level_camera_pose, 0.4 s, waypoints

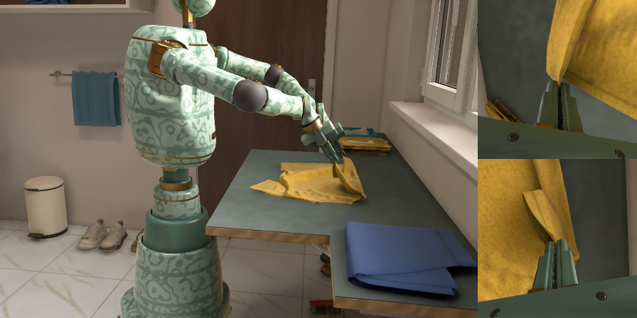R 322 375 1427, 56 83 -1, 82 -56 -13, 2. L 423 435 1743, 57 81 13, -82 55 13, 2. Base. Camera 1289, 0 26 97, 100 -1 0
R581594607556583499582444487002 L606609686557581513418555513002 B500500500

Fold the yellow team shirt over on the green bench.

R572602608555584503583446487000 L602611686556581515417555514000
